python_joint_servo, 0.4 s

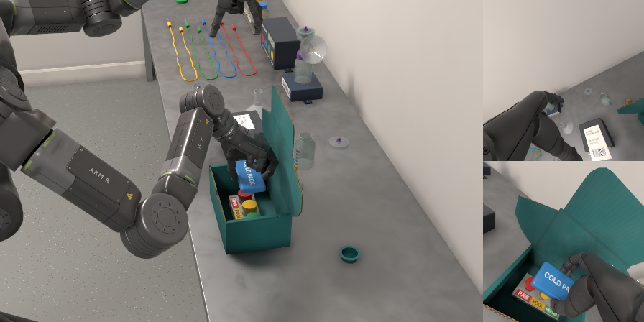R joints 44 27 -51 102 17 -92 61, 515 -142 133, 0 0 -100, 97 -23 0, 50, tips 15 13 124, 23 78 125, 6 78 125, -10 42 56, -22 41 51. L joints 73 19 -42 83 36 -99 37, 603 130 355, 0 0 -100, -100 0 0, 96, tips 15 12 123, 24 -105 124, 6 -106 125, -10 -40 66, -21 -39 60. Torso joints 372. Base. Camera -12 -1252 1009, 34 75 -57, 91 -41 0
right.servo_j([0.761, 0.475, -0.883, 1.789, 0.305, -1.607, 1.073])
right.gripper.move(0.050)
right.move_thumb(0.015, 0.013, 0.124)
right.move_index(0.023, 0.078, 0.125)
right.move_middle(0.006, 0.078, 0.125)
right.move_ring(-0.010, 0.042, 0.056)
right.move_little(-0.022, 0.041, 0.051)
left.servo_j([1.275, 0.323, -0.730, 1.440, 0.631, -1.732, 0.639])
left.gripper.move(0.096)
left.move_thumb(0.015, 0.012, 0.123)
left.move_index(0.024, -0.105, 0.124)
left.move_middle(0.006, -0.106, 0.125)
left.move_ring(-0.010, -0.040, 0.066)
left.move_little(-0.021, -0.039, 0.060)
torso.move(0.372)
base.move(0.000, 0.000, 0.000)

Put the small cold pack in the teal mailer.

right.servo_j([0.747, 0.474, -0.889, 1.777, 0.294, -1.583, 1.074])
right.gripper.move(0.035)
right.move_thumb(0.016, 0.035, 0.121)
right.move_index(0.023, 0.067, 0.123)
right.move_middle(0.006, 0.067, 0.123)
right.move_ring(-0.011, 0.042, 0.056)
right.move_little(-0.021, 0.041, 0.051)
left.servo_j([1.275, 0.323, -0.730, 1.439, 0.631, -1.732, 0.638])
left.move_index(0.024, -0.106, 0.124)
left.move_middle(0.005, -0.106, 0.125)
left.move_ring(-0.010, -0.040, 0.067)
